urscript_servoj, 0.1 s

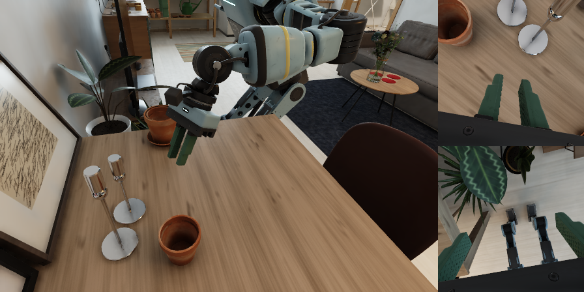R joints 140 11 -85 93 -69 97 -95, 432 16 321, 0 0 -100, 0 -100 0, 110. L joints 72 90 -49 91 74 -60 34, 491 655 135, 42 22 -88, 46 -89 0, 22. Torso joints 386. Camera 532 1062 480, -25 -75 -61, -96 29 4
servoj([2.4375, 0.1843, -1.4819, 1.6269, -1.1973, 1.6986, -1.6576]) # right
rq_move(0) # right
servoj([1.2503, 1.5661, -0.8629, 1.5865, 1.2980, -1.0406, 0.5850]) # left
rq_move(204) # left
set_torso([0.386])

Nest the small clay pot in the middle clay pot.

servoj([1.2154, 1.5761, -0.8741, 1.4433, 1.3335, -0.9061, 0.4877]) # left
